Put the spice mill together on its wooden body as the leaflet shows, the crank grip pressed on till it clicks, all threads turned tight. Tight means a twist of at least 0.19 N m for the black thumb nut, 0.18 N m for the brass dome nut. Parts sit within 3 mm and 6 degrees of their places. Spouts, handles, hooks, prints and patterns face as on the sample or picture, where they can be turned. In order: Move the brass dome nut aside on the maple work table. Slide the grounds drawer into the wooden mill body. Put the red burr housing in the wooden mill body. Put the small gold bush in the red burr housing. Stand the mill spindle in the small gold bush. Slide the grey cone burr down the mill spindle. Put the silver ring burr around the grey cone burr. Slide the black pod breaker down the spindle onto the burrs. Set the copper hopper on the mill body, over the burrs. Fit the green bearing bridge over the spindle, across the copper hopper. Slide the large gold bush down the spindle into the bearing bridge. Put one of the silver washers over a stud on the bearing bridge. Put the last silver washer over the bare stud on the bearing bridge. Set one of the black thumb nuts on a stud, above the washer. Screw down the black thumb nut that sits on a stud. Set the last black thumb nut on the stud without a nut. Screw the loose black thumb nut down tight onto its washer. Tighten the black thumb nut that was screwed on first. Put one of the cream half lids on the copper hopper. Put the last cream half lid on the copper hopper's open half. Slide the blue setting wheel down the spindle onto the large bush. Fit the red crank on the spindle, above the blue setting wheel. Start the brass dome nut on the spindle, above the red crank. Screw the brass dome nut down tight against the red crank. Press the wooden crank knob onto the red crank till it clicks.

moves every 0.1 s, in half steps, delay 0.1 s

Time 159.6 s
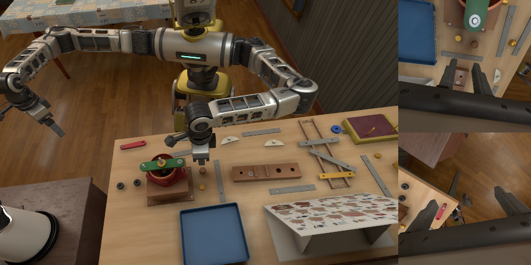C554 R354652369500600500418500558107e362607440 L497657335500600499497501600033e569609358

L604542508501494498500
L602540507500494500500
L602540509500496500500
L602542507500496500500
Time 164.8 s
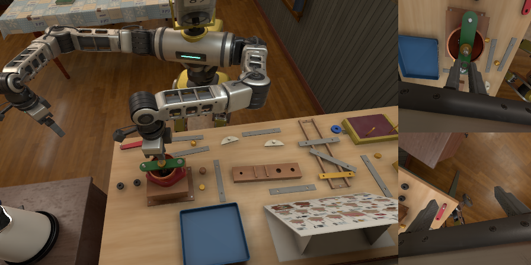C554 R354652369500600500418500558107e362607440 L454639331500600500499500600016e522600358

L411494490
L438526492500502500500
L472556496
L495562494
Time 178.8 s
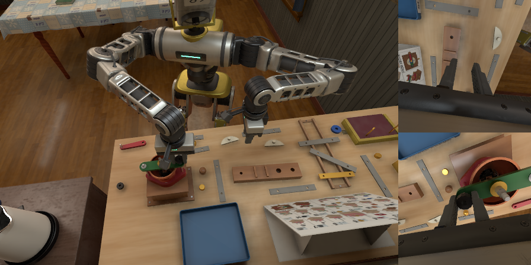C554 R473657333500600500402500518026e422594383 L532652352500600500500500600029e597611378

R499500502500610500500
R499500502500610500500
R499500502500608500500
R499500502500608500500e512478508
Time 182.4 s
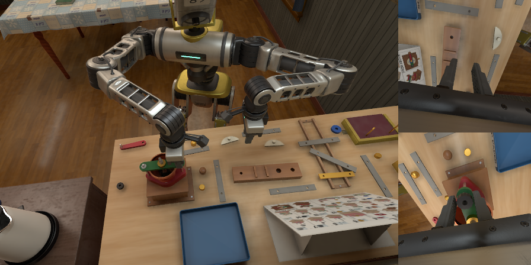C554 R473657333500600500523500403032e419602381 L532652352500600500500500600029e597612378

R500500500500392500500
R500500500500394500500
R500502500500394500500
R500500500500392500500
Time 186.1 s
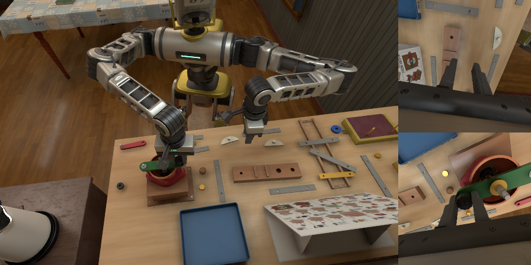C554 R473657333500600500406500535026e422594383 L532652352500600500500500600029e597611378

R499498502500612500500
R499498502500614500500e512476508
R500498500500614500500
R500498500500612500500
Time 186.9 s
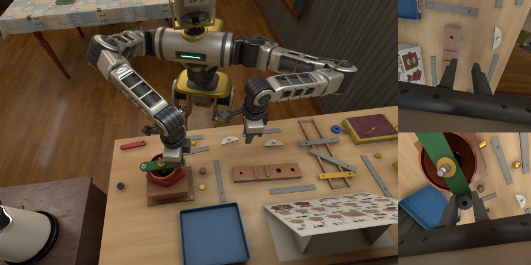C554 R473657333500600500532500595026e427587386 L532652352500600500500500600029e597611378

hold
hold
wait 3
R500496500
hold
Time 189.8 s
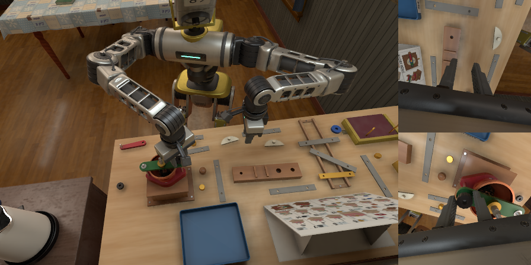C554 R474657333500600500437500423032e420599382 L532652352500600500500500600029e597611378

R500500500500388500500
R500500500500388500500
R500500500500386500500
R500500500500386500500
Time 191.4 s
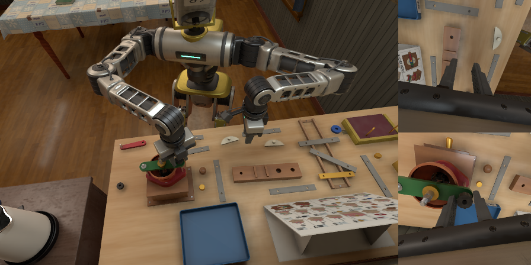C554 R473657333500600500587500549032e419607380 L532652352500600500500500600029e597611378

hold
hold
hold
R500500500500524500500
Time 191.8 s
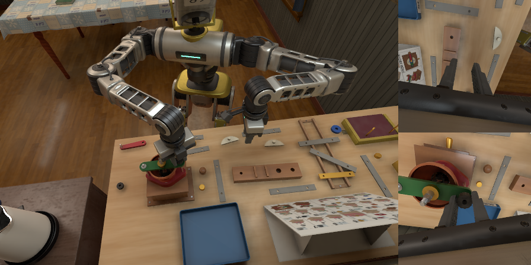C554 R473657333500600500587500549026e419607380 L532652352500600500500500600029e597611378

R500500500500568500500
R500500500500600500500
R500500500500612500500e501488502
R500500500500614500500
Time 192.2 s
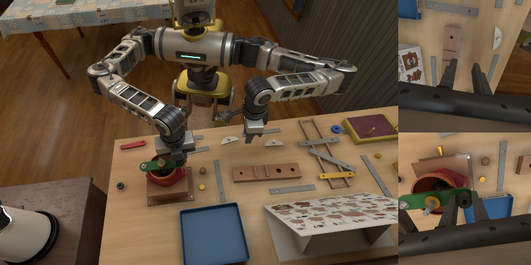C554 R473657333500600500600500499026e419605381 L532652352500600500500500600029e597611378

R500500500500612500500
R500500500500612500500
R500500500500612500500
R500500500500612500500
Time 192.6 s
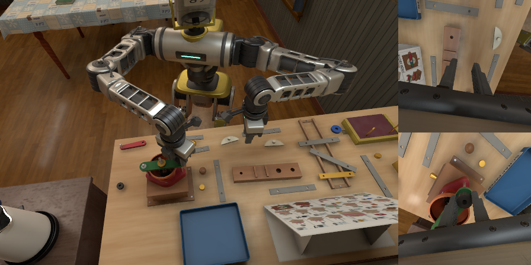C554 R473657333500600500567500426026e419603381 L532652352500600500500500600029e597611378

R500500500500612500500e503484503
R500500500500614500500
R500500500500614500500
R500500500500612500500
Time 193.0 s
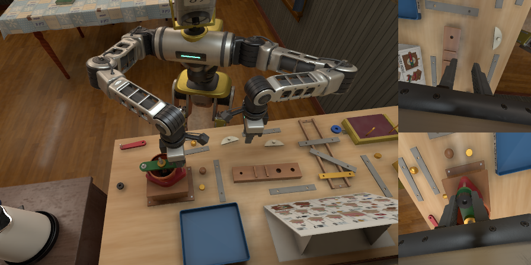C554 R473657333500600500491500400026e420601382 L532652352500600500500500600029e597611378

R500500500500612500500
R500500500500612500500
R500500500500612500500e505482506
R500500500500614500500
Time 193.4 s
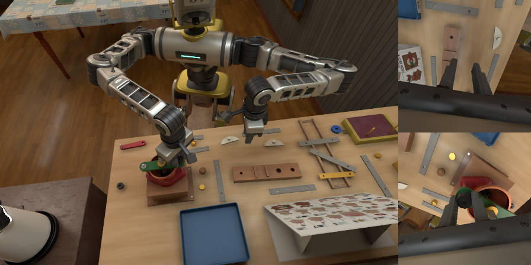C554 R473657333500600500421500439026e421598382 L532652352500600500500500600029e597611378

R500500500500614500500
R500500500500612500500
R500500500500612500500
R500498500500612500500
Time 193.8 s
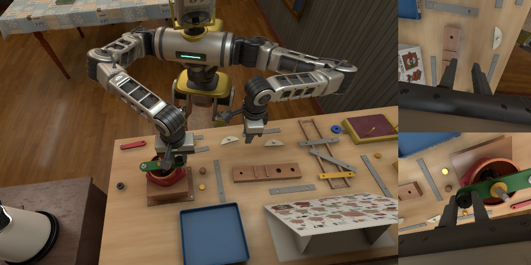C554 R473657333500600500401500516026e422595383 L532652352500600500500500600029e597611378

R500498500500612500500
R500498500500612500500
R500498500500612500500e512476508
R500498500500614500500
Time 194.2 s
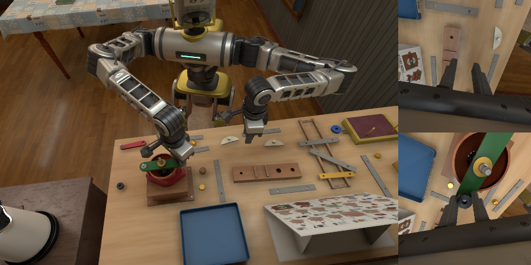C554 R473657333500600500445500583026e424591384 L532652352500600500500500600029e597611378

R500498500499614502500
R500498500500612500500
R500498500500612500500
R500498500500588500500
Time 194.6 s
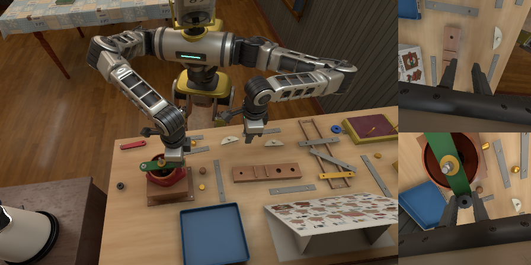C554 R473657333500600500524500597026e426587386 L532652352500600500500500600029e597611378

R500498500500544500500
hold
hold
R500498500500500500510
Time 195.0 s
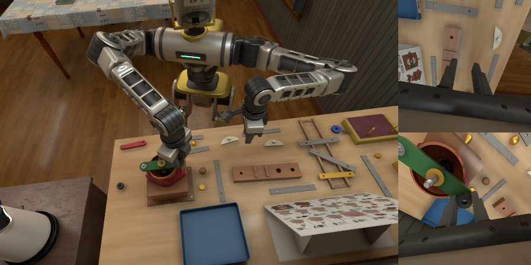C554 R473657333500600500551500586026e427586386 L532652352500600500500500600029e597611378

R500498500500500500506
hold
hold
R500502500500492500500
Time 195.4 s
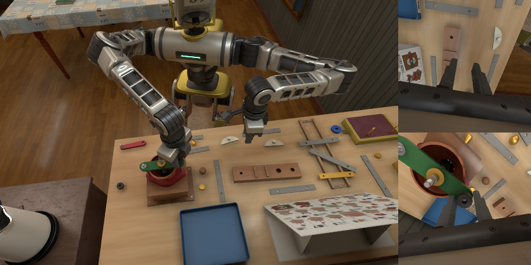C554 R474657333500600500551500586032e427586386 L532652352500600500500500600029e597611378

R500502500500454500500
R500500500500412500500
R500500500500392500500
R500500500500388500500
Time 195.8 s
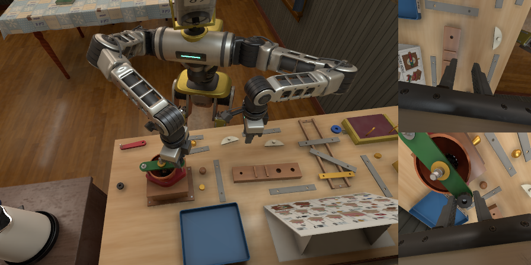C554 R474657333500600500511500599032e425589385 L532652352500600500500500600029e597611378

R499500502500388500500
R500500500500388500500
R500500500500388500500
R500500500500388500500
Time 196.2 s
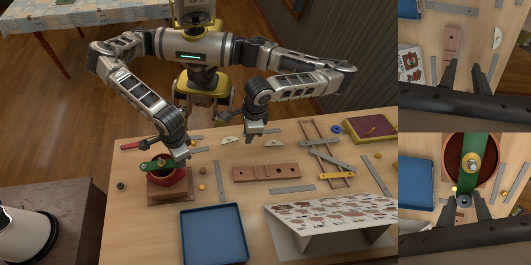C554 R474657333500600500427500569032e423593384 L532652352500600500500500600029e597611378

R500500500498388499500
R500500500498388499500
R500500500500388500500
R500500500500388500500e499508498
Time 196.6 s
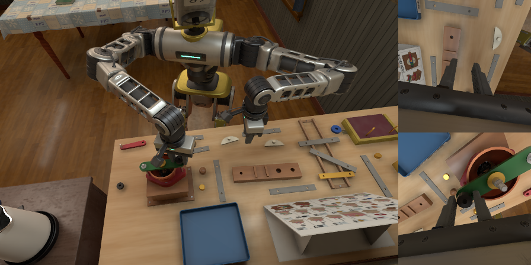C554 R473657333500600500400500504032e421597383 L532652352500600500500500600029e597611378

R500500500500388500500
R500500500500386500500
R500500500500386500500
R500500500500388500500
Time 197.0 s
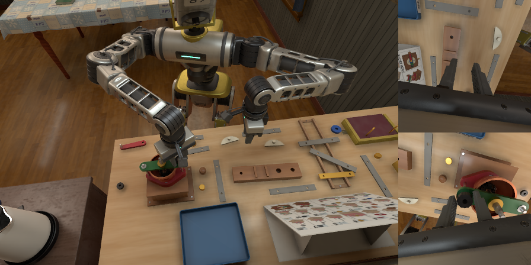C554 R473657333500600500437500422032e420599382 L532652352500600500500500600029e597611378

R500500500500388500500
R500500500500388500500
R500502500500388500500
R500500500500388500500
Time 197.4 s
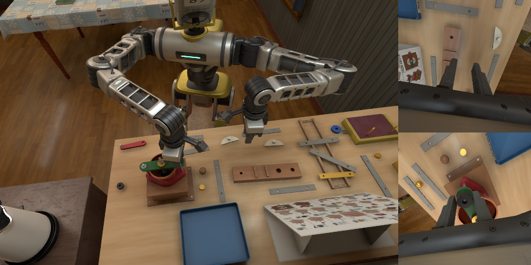C554 R473657333500600500503500400032e420602381 L532652352500600500500500600029e597611378

R500500500500386500500
R500500500500386500500
R500500500500388500500
R500500500500388500500e500500500
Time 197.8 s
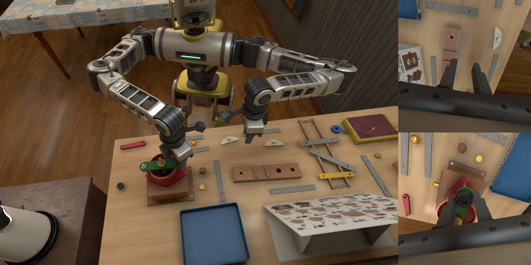C554 R473657333500600500576500435032e419605381 L532652352500600500500500600029e597611378

R500500500500388500500
R500500500500388500500
R500502500500388500500
R500500500500394500500
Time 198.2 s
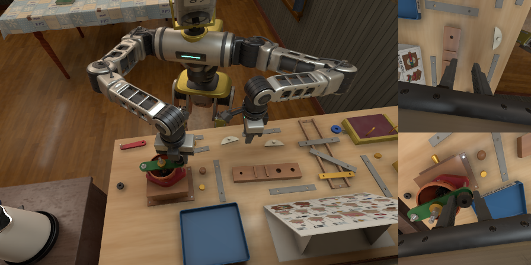C554 R473657333500600500599500511032e419606381 L532652352500600500500500600029e597611378

R500498500500432500500
R500500500
R500502500500496500500
R500500500500500500468
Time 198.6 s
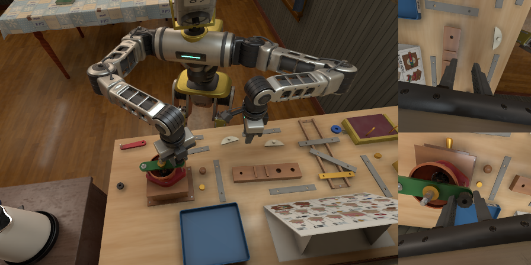C554 R473657333500600500587500549032e419606380 L532652352500600500500500600029e597611378

R500500500
hold
hold
R500500500500508500500
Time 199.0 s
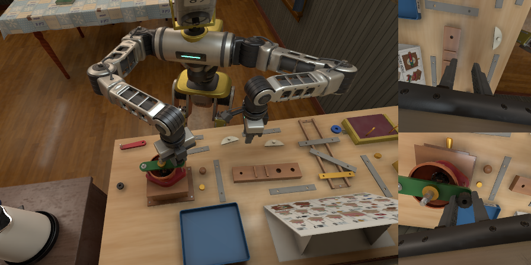C554 R473657333500600500587500549026e419606380 L532652352500600500500500600029e597611378

R500500500500546500500
R500500500500588500500
R500500500500608500500
R500500500500612500500
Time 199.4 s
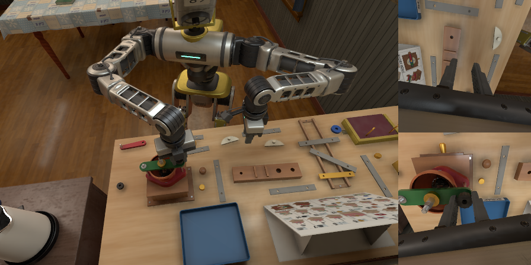C554 R473657333500600500600500509026e419606381 L532652352500600500500500600029e597611378

R500500500500612500500
R500500500500612500500
R500500500500612500500
R500500500500612500500e503484503
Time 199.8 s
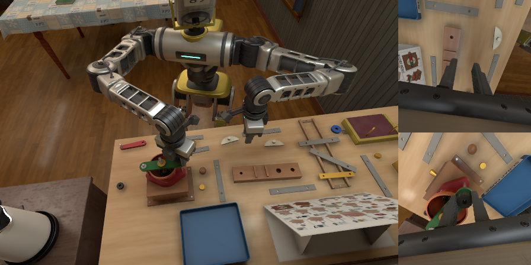C554 R473657333500600500567500426026e419604381 L532652352500600500500500600029e597611378

R500498500500612500500
R500498500500614500500
R500498500500614500500
R500498500500612500500
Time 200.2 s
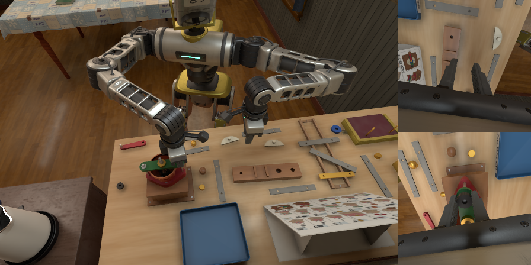C554 R473657333500600500502500400026e420601381 L532652352500600500500500600029e597612378

R500498500500612500500
R500498500500612500500
R500498500500612500500
R500498500500612500500e505480506
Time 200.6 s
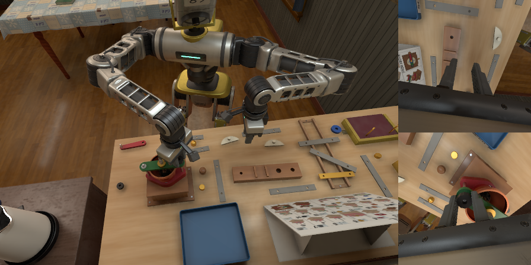C554 R473657333500600500428500430026e420599382 L532652352500600500500500600029e597612378

R500498500500614500500
R500498500500614500500
R500498500500612500500
R500498500500612500500
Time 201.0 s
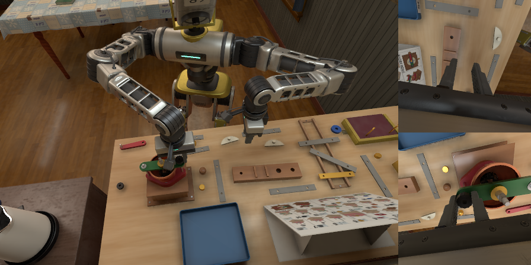C554 R473657333500600500400500506026e422596383 L532652352500600500500500600029e597611378

R500498500500612500500
R500498500500612500500
R500498500500612500500
R500498500500614500500
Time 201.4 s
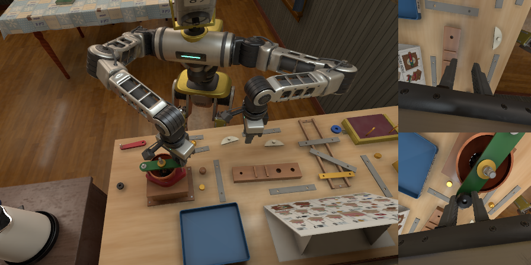C554 R473657333500600500436500577026e423593384 L532652352500600500500500600029e597611378

R500498500500614500500e514476508
R500498500500612500500
R500498500500612500500
R500498500500604500500
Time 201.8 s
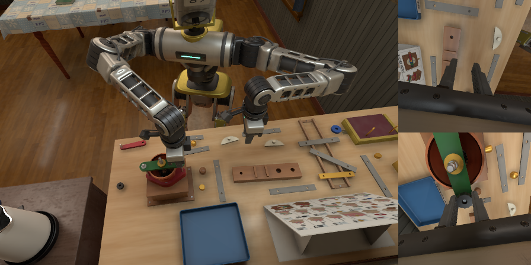C554 R473657333500600500513500599026e426588386 L532652352500600500500500600029e597612378

R500498500500566500500
R500498500500526500500
hold
hold
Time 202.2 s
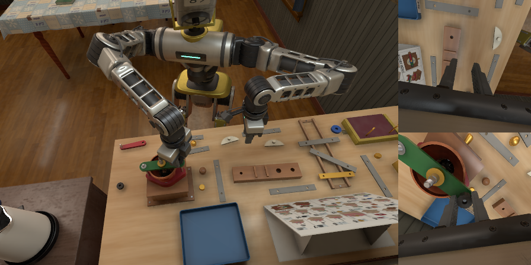C554 R473657333500600500551500586026e427587386 L532652352500600500500500600029e597612378

R500498500500500500510
R500498500500500500506
R500498500500492500500
R500500500500454500500
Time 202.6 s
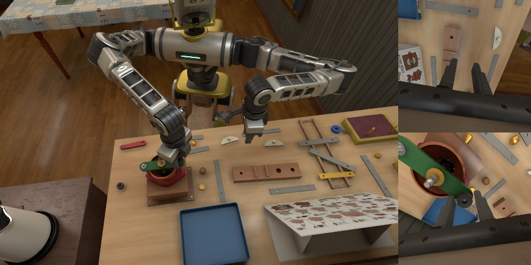C554 R474657333500600500551500586032e427587386 L532652352500600500500500600029e597611378

R500502500500412500500
R500502500500392500500
R500500500500388500500
R500500500500388500500
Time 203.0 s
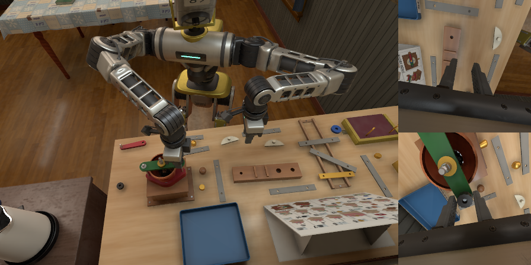C554 R474657333500600500480500598032e424590385 L532652352500600500500500600029e597612378

R500500500500388500500
R500500500500388500500
R500500500500388500500
R500500500500386500500
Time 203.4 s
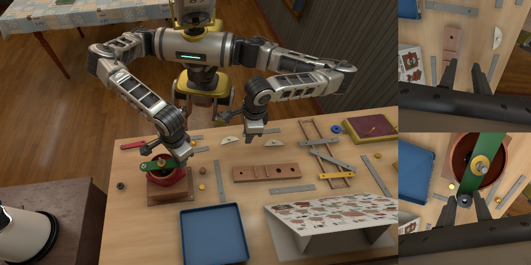C554 R473657333500600500421500561032e422595383 L532652352500600500500500600029e597612378

R500500500500386500500
R500500500498388499500
R500500500498388499500e494508498
R500500500500388500500
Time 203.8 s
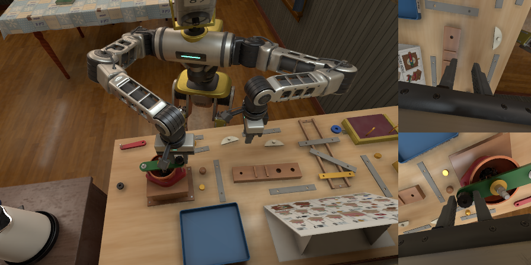C554 R473657333500600500401500483032e421598382 L532652352500600500500500600029e597612378

R500500500500388500500
R500500500500388500500
R500500500500388500500
R500500500500388500500
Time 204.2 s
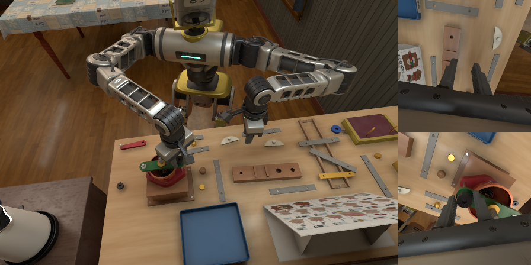C554 R473657333500600500445500416032e420600382 L532652352500600500500500600029e597612378

R500500500500386500500
R500500500500386500500
R500500500500388500500
R500500500500388500500
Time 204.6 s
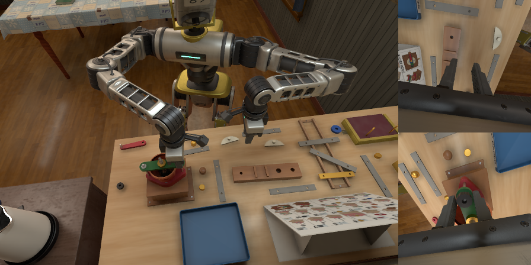C554 R473657333500600500525500403032e419603381 L532652352500600500500500600029e597612378

R500500500500388500500e501504498
R500500500500388500500
R500500500500388500500
R500502500500386500500
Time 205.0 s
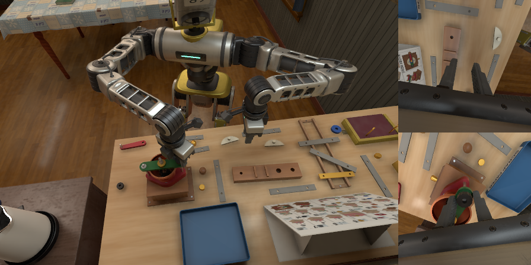C554 R473657333500600500588500452032e419605381 L532652352500600500500500600029e597611378

R500500500500386500500
R500500500500388500500
R500500500500396500500
R500500500500434500500
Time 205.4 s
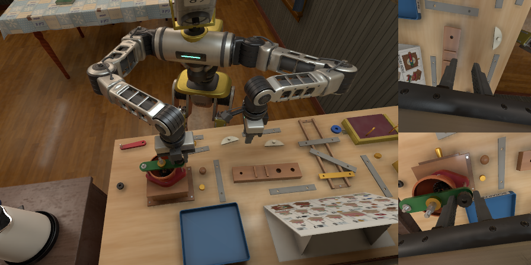C554 R473657333500600500595500531032e419607380 L532652352500600500500500600029e597611378

R500500500500474500500
hold
R500500500500500500468
hold
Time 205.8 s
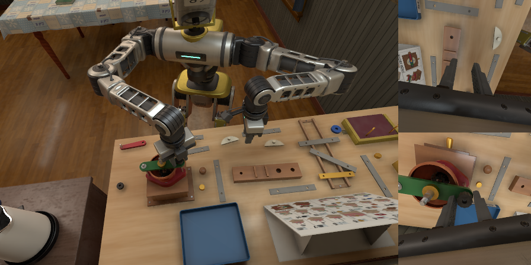C554 R473657333500600500587500550026e419607380 L532652352500600500500500600029e597611378

hold
hold
R500500500500508500500
R500500500500546500500
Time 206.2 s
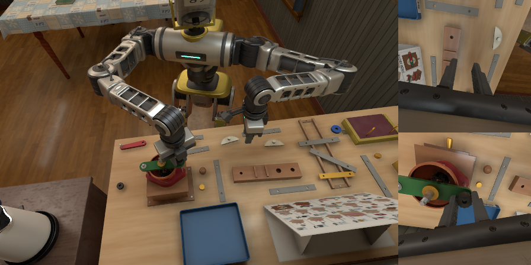C554 R473657333500600500589500545026e419607380 L532652352500600500500500600029e597611378

R500500500500588500500
R500500500500608500500
R500500500500612500500e501484502
R500500500500612500500
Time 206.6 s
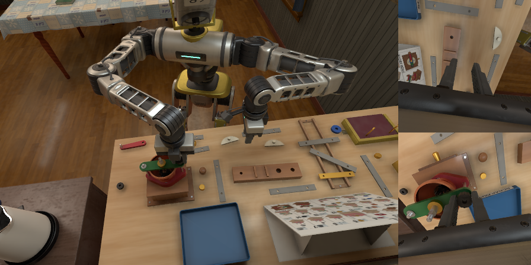C554 R473657333500600500598500479026e419605381 L532652352500600500500500600029e597611378

R500500500500612500500
R500500500500612500500
R500500500500612500500
R500500500500614500500
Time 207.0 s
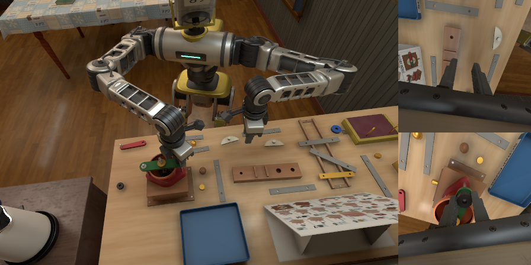C554 R473657333500600500542500409026e419603381 L532652352500600500500500600029e597611378

R500500500500614500500
R500498500500612500500
R500498500500612500500
R500498500500612500500e505482504
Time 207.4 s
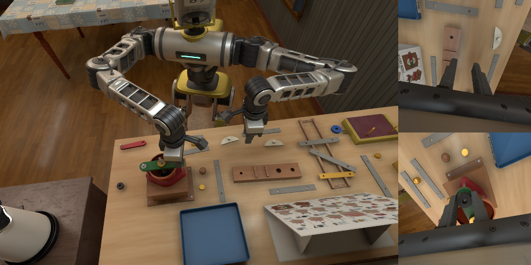C554 R473657333500600500472500404026e420601381 L532652352500600500500500600029e597611378

R500498500500612500500
R500498500500612500500
R500498500500614500500
R500498500501614498500
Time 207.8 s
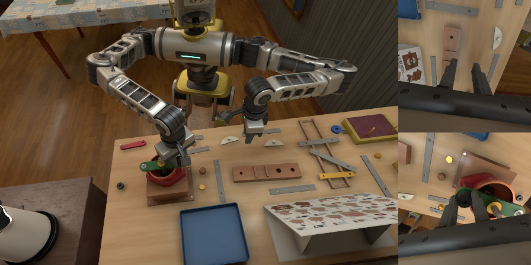C554 R473657333500600500406500465026e421598382 L532652352500600500500500600029e597611378

R500498500501612498500
R500498500500612500500
R500498500500612500500e508480507
R500498500500614500500
